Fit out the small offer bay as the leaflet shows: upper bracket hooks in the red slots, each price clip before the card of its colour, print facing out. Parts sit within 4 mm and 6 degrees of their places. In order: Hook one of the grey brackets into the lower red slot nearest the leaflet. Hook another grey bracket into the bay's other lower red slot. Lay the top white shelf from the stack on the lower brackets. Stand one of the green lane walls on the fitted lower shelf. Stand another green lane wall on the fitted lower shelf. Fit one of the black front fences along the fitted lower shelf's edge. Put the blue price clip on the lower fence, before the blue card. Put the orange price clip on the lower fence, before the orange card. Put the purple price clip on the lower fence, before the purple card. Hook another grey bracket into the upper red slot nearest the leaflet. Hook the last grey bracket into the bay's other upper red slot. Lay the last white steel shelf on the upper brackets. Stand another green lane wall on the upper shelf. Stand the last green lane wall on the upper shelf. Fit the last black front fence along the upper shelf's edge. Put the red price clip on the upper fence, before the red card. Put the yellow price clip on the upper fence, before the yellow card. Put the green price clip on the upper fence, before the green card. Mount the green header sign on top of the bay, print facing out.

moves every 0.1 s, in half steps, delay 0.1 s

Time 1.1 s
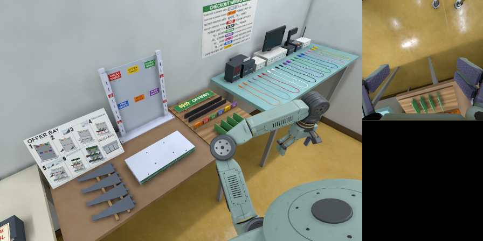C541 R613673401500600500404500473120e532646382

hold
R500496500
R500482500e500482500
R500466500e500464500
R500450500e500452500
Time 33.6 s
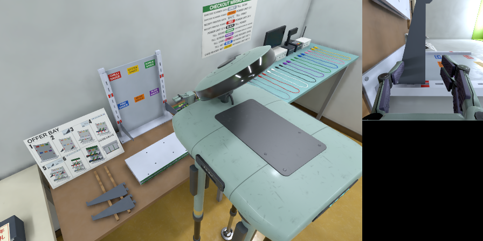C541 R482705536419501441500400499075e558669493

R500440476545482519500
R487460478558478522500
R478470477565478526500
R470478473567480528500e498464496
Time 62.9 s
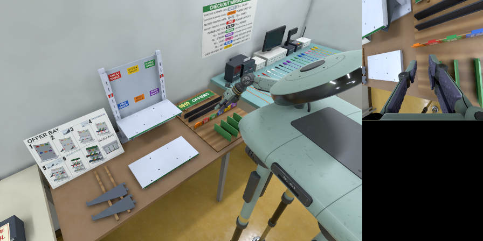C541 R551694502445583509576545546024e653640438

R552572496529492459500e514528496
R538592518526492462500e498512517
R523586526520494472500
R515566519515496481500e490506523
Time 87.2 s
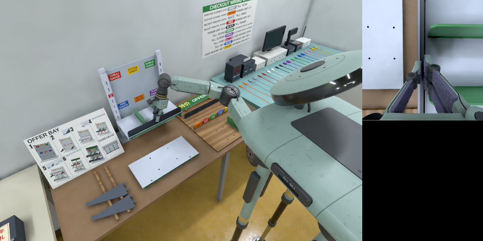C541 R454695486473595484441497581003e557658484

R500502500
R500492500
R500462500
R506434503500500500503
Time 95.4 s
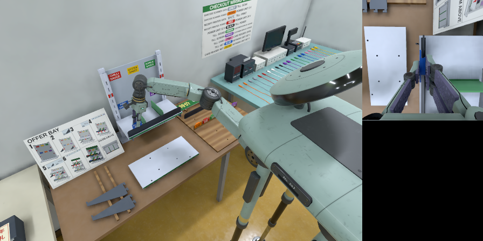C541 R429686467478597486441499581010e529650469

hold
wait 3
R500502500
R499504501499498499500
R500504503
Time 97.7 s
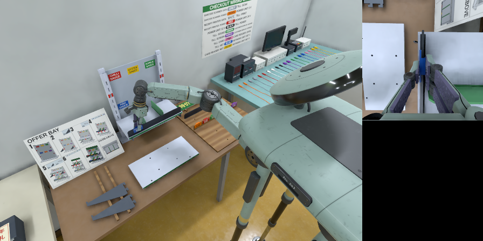C541 R429695468479597485441500581010e530654471

hold
R500500500500500500517
hold
R500498500
R500496500
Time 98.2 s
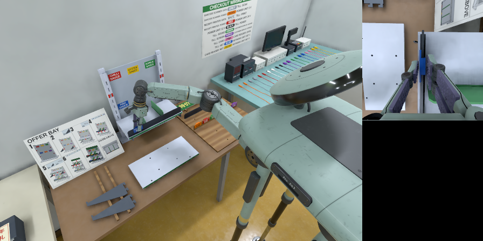C541 R429695468479597485441500581020e530654471

R500486500
R501458501
R512432505
R543418515499498499500
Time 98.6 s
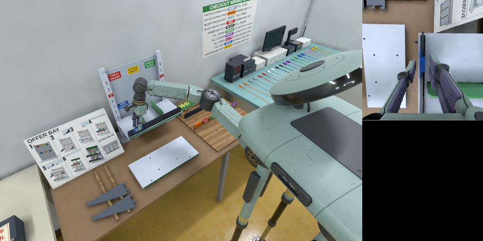C541 R429689469479597485441500581027e529653470

R579426528497496497500
R604440540494496497500
R619452545494494497500
R622470547
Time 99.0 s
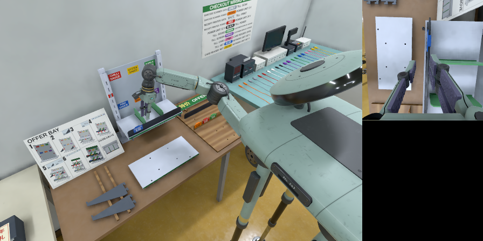C541 R445675474480596482439502579027e539646474

R617492549
R616516553
R613536556499502499500
R614552559500504500500
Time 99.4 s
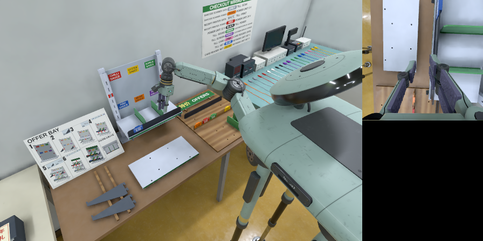C541 R469674485481596482438502578027e562646482

R611564556501506501500
R606574552
R600582550501502499500
R596590546501502499500
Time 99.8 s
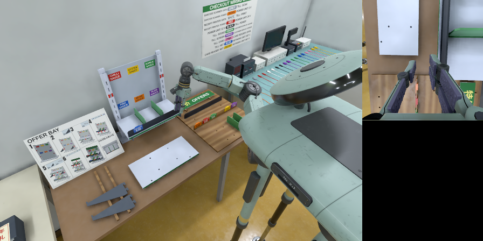C541 R491687496479596483440501580027e585655486

R591596542
R590598540
R583592537
R570576530
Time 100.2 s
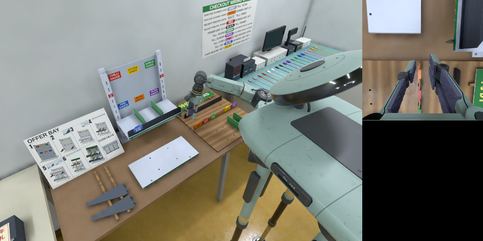C541 R509707504479596484441500581027e603666485

R548554521
R522526512
R507508504
R500500500
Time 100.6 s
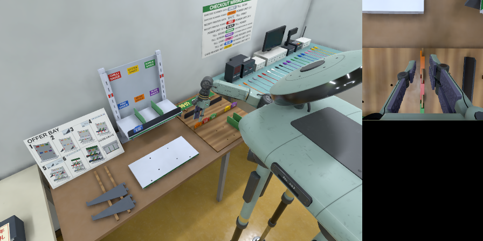C541 R518716508479596484441500581027e612673482

hold
R500508500500500500494
R500530500501502499500
R500552500e505532497
R499560499
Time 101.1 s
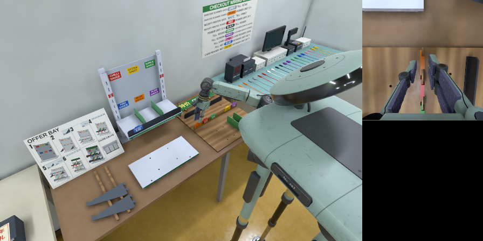C541 R518720508480597485442500581021e612674482

R499550499
R500530500
hold
hold
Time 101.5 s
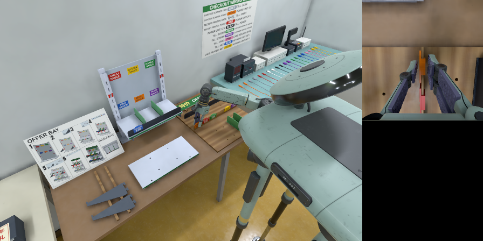C541 R518728508480597485442501581021e612680482

R500498500501500501479
hold
R500500500
hold
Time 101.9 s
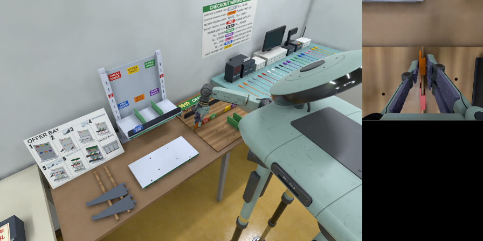C541 R518728508479597485442500581012e613680481

hold
hold
hold
hold
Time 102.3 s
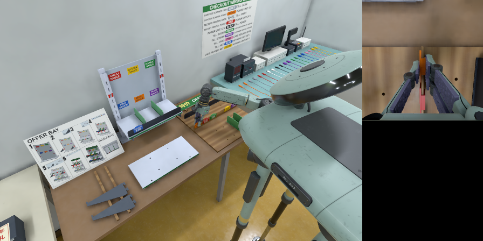C541 R518728508479597485442500581010e613680481

R500476500
R497450500
R489432498
R477426493
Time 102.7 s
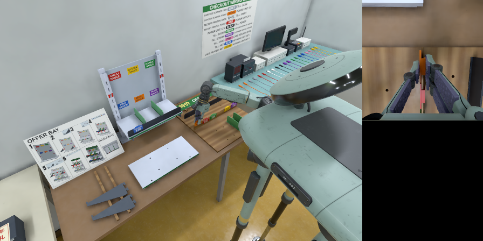C541 R517722508479597486442500581010e613678482

R452416484
R432404477
R416398471
R415402469
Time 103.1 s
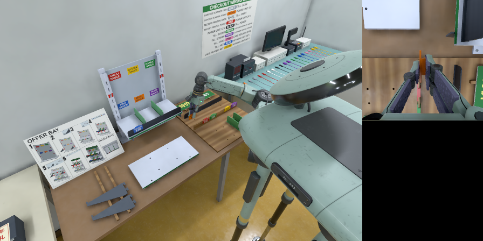C541 R507704505479597485442500581010e604668484

R410410468
R403418467
R392428462
R386442459
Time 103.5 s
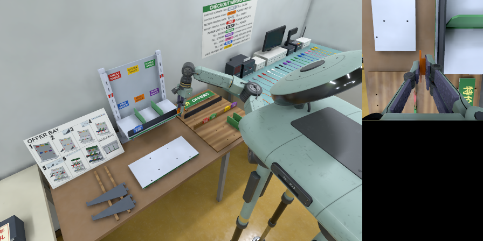C541 R488686498479597485442500581010e586656486

R383464460
R380482460
R389502462
R403518467
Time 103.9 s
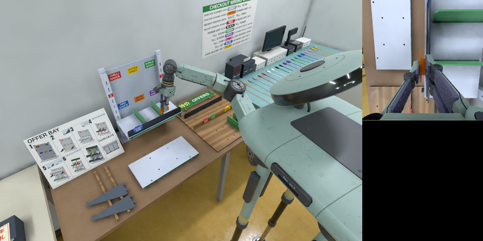C541 R464679489480597485442500581010e563649483

R438534479
R471540493
R494530500
R500512500501498501500
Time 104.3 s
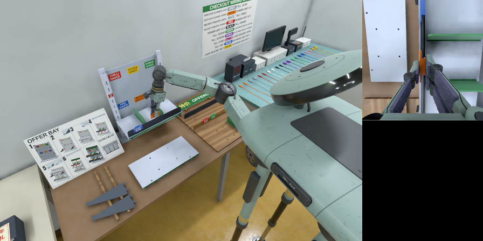C541 R453685486479597485442500581010e551651480

hold
hold
R501502501
R501506501
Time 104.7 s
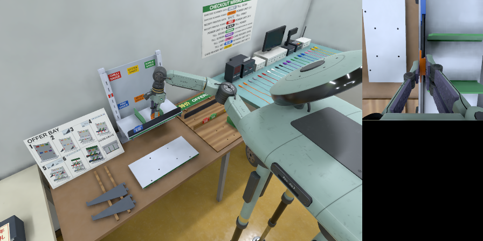C541 R453685485479597486441499581010e551651481

R503510500499502499500
R501512499
R501510499
R500508500
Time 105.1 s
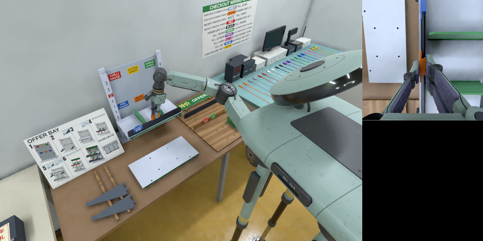C541 R453687485479597485442500581010e552652481

R499508501
R499512501
R499512501
R499512501
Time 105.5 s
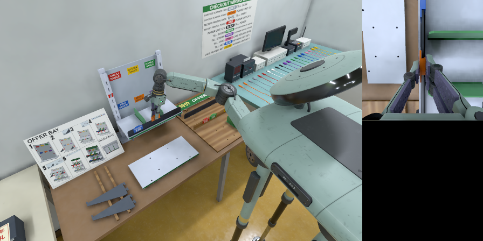C541 R453689486480597485442500581010e552653481

R500512500
R500512500
R500512500
R500512500
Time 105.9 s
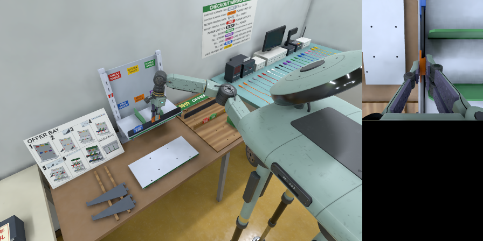C541 R453692486479597486442500581010e552654482

R500512500
R501512501
R501512501
hold
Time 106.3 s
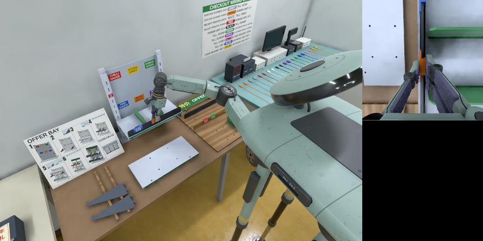C541 R453694486479597485442500581010e553656482

hold
R500502500500500500517
hold
R500500500
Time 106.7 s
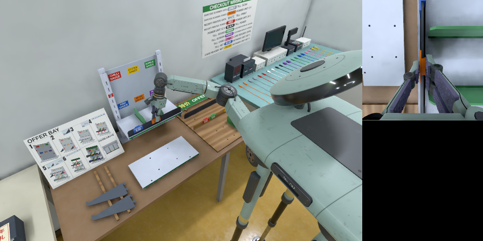C541 R453695486479597485442500581012e553656482

R500490500
R500460500
R507432504
R538422521
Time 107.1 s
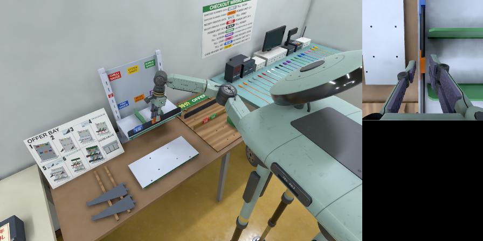C541 R453690486479597485442500581027e553655482

R572430543503498500500
R600444560
R613454566504498501500
R615466566
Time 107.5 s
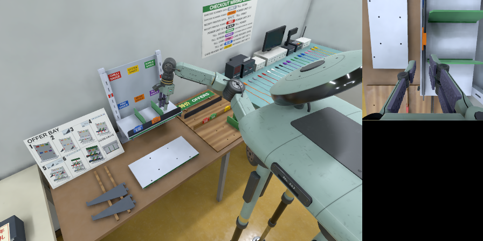C541 R468676495479597487441498581027e562648483

R620478567503498500500
R617496565503498497500
R618514563501498496500
R614532559
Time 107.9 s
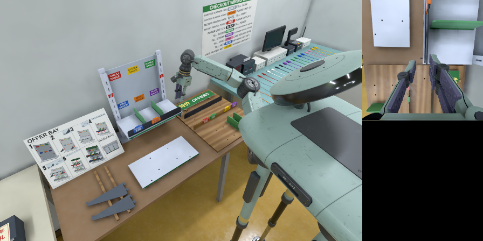C541 R493673508479597489440496580027e581647484

R614546559498498496500e585516493
R615558560500498494500e584514487
R612560558501496496500
R616564559501496496500
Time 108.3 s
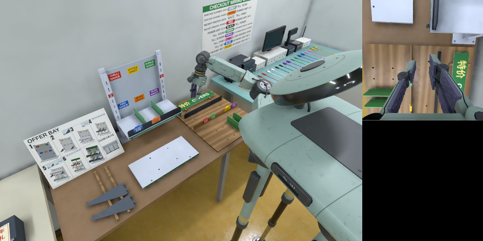C541 R516683521481598489439498579027e598651483

R614560559498498496500
R614558559
R614556559
R617556562
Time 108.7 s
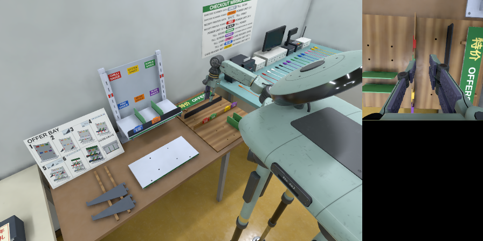C541 R539695533483598488438499578027e612658481

R617554565499502499500
R615552563497502500500
R614550562499502501500
R617548565497504503500
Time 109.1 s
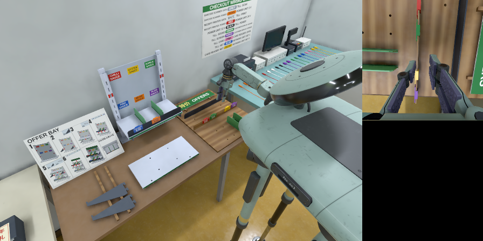C541 R563706546482597486438500579027e619664478

R612546563497504503500
R592538553499504501500
R570528539501504501500
R535514521
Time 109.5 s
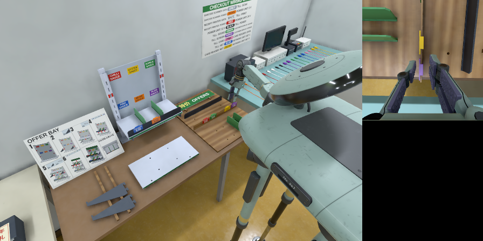C541 R584715557479597484441500581027e618668479

R512504508
hold
hold
hold
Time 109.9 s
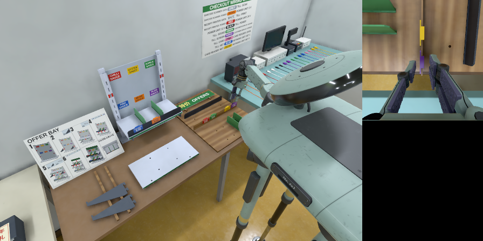C541 R587716559479597485441500581027e617668480

hold
R500526500499500499494
R500552500
R500566500
R500558500499502501500
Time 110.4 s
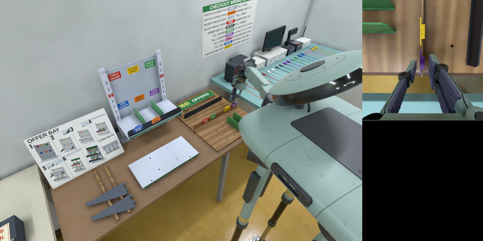C541 R587721559480597485441501581022e616670480

R501536499
R500512500500500500500
R500500500
R499498499500500500479
